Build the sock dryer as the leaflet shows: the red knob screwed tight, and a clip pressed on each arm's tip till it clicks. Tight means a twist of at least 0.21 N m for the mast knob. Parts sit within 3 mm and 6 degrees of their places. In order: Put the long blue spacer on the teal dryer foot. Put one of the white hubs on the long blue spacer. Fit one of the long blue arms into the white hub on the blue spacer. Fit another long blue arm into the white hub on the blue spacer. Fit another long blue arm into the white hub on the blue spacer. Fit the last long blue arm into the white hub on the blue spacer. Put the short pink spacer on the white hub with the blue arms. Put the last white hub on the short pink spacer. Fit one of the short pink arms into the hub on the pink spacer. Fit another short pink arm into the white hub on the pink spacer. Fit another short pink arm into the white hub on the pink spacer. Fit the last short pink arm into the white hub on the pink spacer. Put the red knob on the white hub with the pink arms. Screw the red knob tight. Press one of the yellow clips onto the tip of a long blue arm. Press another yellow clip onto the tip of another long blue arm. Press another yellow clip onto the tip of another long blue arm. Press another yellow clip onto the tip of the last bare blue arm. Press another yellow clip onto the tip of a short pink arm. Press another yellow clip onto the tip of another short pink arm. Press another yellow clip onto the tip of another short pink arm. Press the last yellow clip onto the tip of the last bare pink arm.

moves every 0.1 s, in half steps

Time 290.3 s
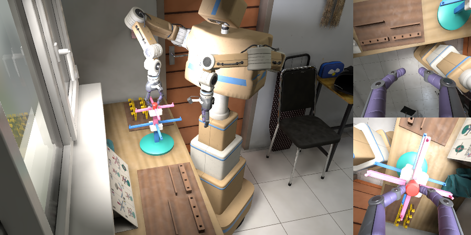C534 R468719605500600499411499454025t500480645i500521646e448611640 L533706542499600500489500599028t500522646i500478647e581618525

R501496501500564500500i500456473e469548511
R501496501500564500500
R501496501500564500500
R501496501500564500500
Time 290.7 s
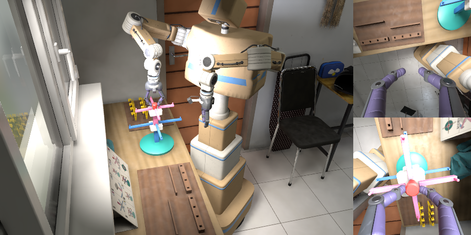C534 R468719605500600499400500499025t500479645i500521646e443618641 L533706542499600500489500599028t500522646i500478647e581618525

R501496501500564500500
R501496501500564500500
R501496501500566500500
R501496501500564500500
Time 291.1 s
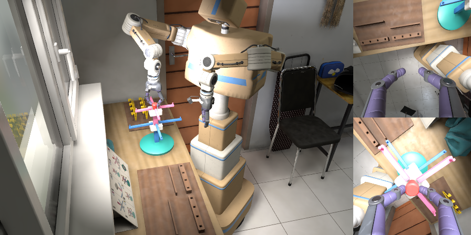C534 R468719605500600500410500544025t500479645i500521646e443619642 L533706542499600500489500599028t500522646i500478647e581618525

R501496501499564501500
R501496501499564501500
R501496501499562499500
R501496501499548499500e501498501
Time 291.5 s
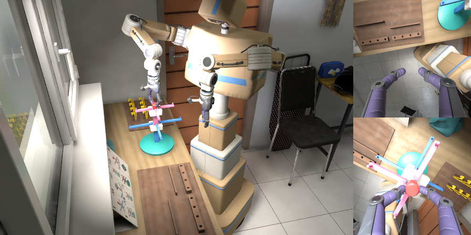C534 R468719605500600499438501578025t500480645i500521646e442620642 L533706542499600500489500599028t500522646i500478647e581618525

R503496503500534500500
R503496503500518500500
hold
hold
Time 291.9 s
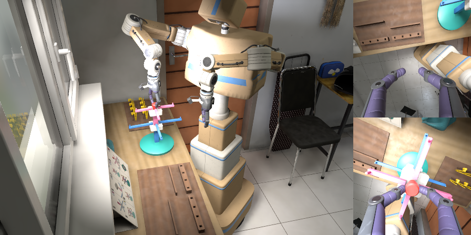C534 R468719605500600499447501585025t500479645i500521646e442620642 L533706542499600500489500599028t500522646i500478647e581618525

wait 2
Rt500517494i500475490
Rt500499500i500499500
Rt500498500i500502500
Rt500497500i500504500
Rt500495500i500506500
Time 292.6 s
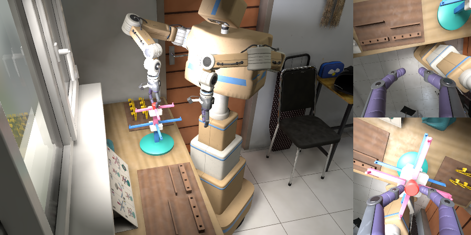C534 R468719605500600499447501585032t500475646i500524646e442620642 L533706542499600500489500599028t500522646i500478647e581618525

Rt500494500i500506500
hold
Rt500498500
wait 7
R503498500
hold
R503498500
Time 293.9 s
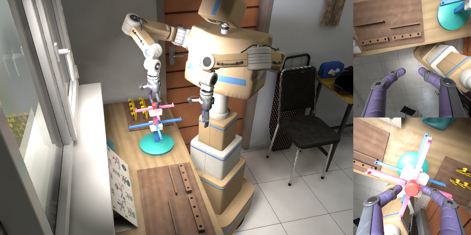C534 R468719605500600499447501585042t500470646i500529646e442620642 L533706542499600500489500599028t500522646i500478647e581618525

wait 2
Rt500504500i500496500
hold
Rt500504500
Rt500504500i500496500
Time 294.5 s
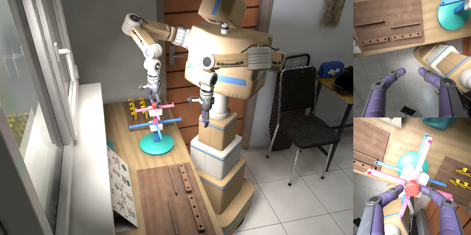C534 R468719605500600499447501585035t500474646i500525646e442620642 L533706542499600500489500599028t500522646i500478647e581618525

Rt500504500i500496500
Rt500504500
Rt500504500i500500501
Rt500511496i500483494
Rt500523490i500466484
Rt500532483i500454472
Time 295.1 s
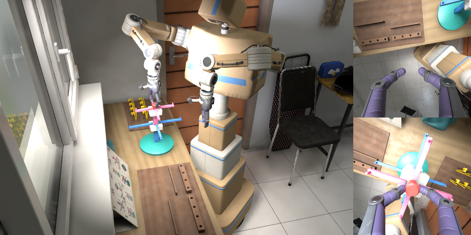C534 R468719605500600499447501585025t500479645i500521646e442620642 L533706542499600500489500599028t500522646i500478647e581618525

R503496500500504500500i500456473
R503496500500508500500t500532483i500455473
R503496500499514501500
R501496501499520501500
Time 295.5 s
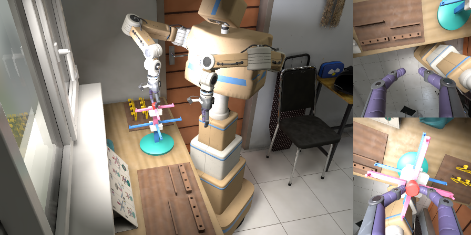C534 R468719605500600499453501588025t500480645i500521646e442620642 L533706542499600500489500599028t500522646i500478647e581618525

R501496501500526500500
R501496501500528500500
R503496500500528500500
R503496500500526500500
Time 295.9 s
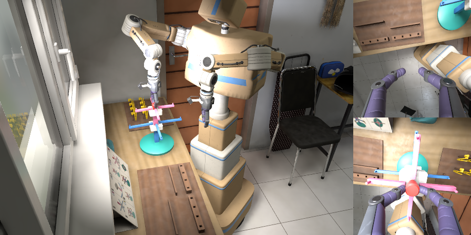C534 R468719605500600499471501596025t500480645i500521646e442621642 L533706542499600500489500599028t500522646i500478647e581618525

R501496501500526500500
R501496501500526500500
R501496501500528500500
R503496500500528500500
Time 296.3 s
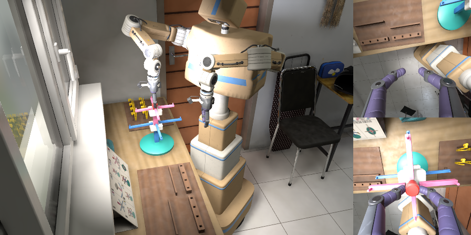C534 R468719605500600499489500599025t500480645i500521646e442621642 L533706542499600500489500599028t500522646i500478647e581618525

R503496500500528500500
R501496501499528501500
R501496501499526501500
R503496500500526500500
